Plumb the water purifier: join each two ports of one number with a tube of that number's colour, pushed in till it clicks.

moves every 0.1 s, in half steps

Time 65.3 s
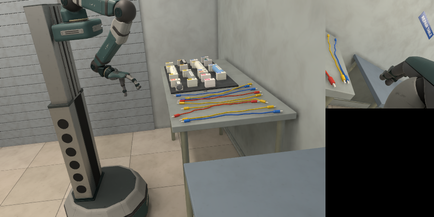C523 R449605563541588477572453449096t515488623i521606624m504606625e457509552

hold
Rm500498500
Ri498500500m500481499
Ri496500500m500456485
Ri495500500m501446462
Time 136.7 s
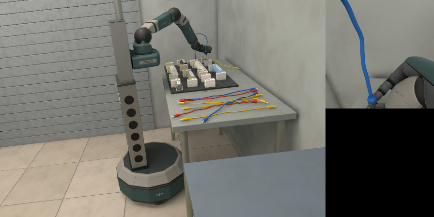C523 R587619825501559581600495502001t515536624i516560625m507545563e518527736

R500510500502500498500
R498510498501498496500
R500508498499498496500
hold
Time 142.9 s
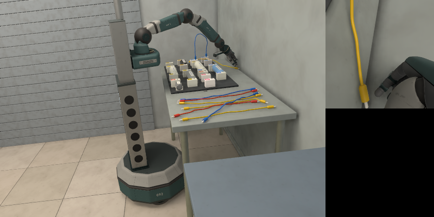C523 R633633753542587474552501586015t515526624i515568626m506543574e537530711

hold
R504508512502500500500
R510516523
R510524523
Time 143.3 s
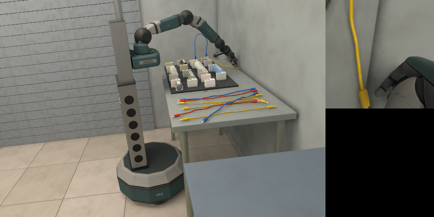C523 R634635756542587475552500586015t515526624i515568626m506543574e537532712

R506526515502500500500
R501526506
R500522502500500500500
hold
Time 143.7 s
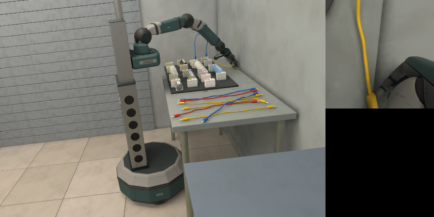C523 R635640757542587475552500586015t515526624i515568626m506543574e538538713

R500504500
hold
Rt500502499i500497499
R500502500t500506499i500493499m500501499
Rt500501500i500498500m500501500
Rt500504499i500496499m500500499
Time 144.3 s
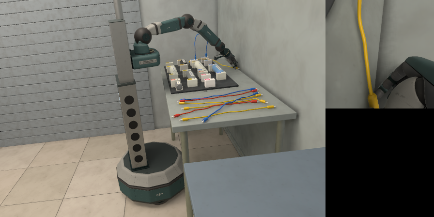C523 R635640757542587475551500586010t515529624i515564625m506544573e538539713

Rt500500501i500501501m500500501
Rt500501500i500498500
Rt500505499i501494498m500500498
Rt499500500i500501500m500500501
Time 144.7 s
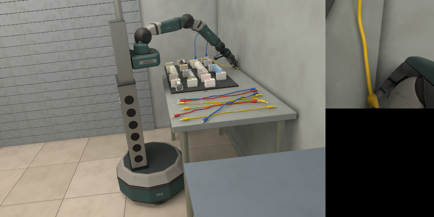C523 R635640757542587475551500586006t516531624i516561625m506543573e538539713

Rm500500501
Rt500497501i499504501
Rt500503501i500497501
Rt500504500i500496500
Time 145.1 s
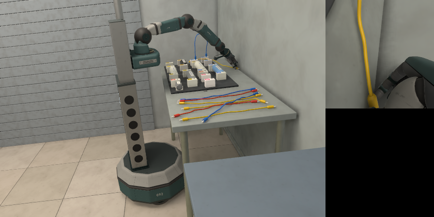C523 R635640757542587475551500586009t515530624i515564626m506544574e538539713

Rt500506500i500494500
Rt500505500i500493500
Rt501503499i501495499
R500502500t501507498i501492497m500500498
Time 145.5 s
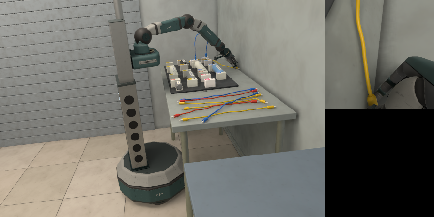C523 R635640757542587475551500586004t515533625i515560627m506544574e538539713

Rt501511496i502490495m500500497
Rm500500497
Rt502513496i502490497m500500497
Rm500500497
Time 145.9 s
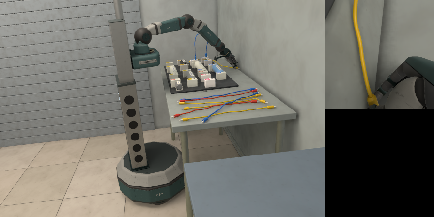C523 R635641757542587475551500586002t515534624i516559625m506544571e538539713

Rt502512497m500500497
hold
Rt502511497m500500497
hold
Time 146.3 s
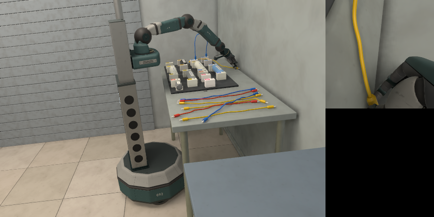C523 R635641757542587475552500586002t515534625i516558626m506544567e538539713

Rm500500497
hold
Rm500500497
R498490498t503517494i502485494m500501498
R497468496t503518494i502484494
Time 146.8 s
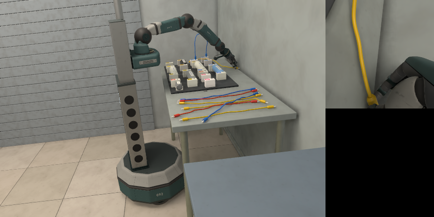C523 R635639757542587475551500586002t515534624i516558625m507545563e538538713

R493442479504506499500i502483494
R482424450508512501500t503518494
R473414423511520502500
R471412409511522504500
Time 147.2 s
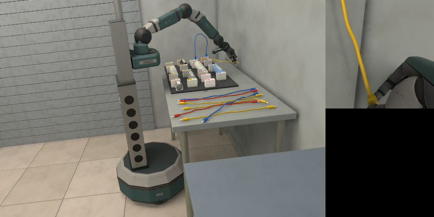C523 R631624746539589476560495580002t515534624i516558626m507545563e535522709

R478410402513526504500
R486410399514528502500
R491414392516532501500
R488418388516534501500
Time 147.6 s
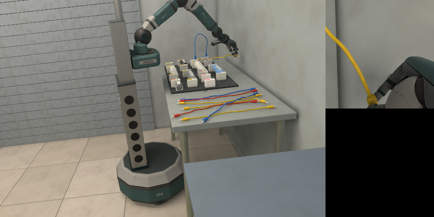C523 R627607726534592478575488566002t515534624i516558626m507545563e529503698

R483426383519536503500
R479432380520538501500
R478440376522540500500
R475446372524542498500
